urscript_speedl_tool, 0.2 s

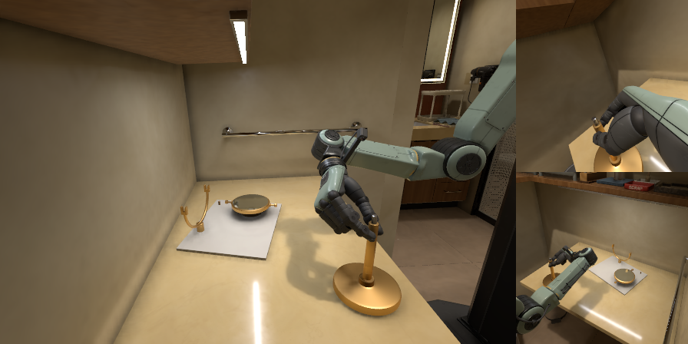R 212 282 435, 52 57 -63, -77 0 -64, 0, tips 20 42 148, 22 71 150, 8 52 81, -13 49 73. Base. Camera 426, -1 33 94, 100 4 0

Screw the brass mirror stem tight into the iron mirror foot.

speedl(in_tool([0.001, -0.004, 0.002, -0.46, 0.00, 0.32]), a=5)
rq_move(255)
set_thumb([0.000, 0.000, 0.000])
set_index([0.000, 0.000, 0.000])
set_middle([0.000, -0.001, -0.012])
set_ring([0.000, 0.001, -0.009])
set_base([0.000, 0.000, 0.00])
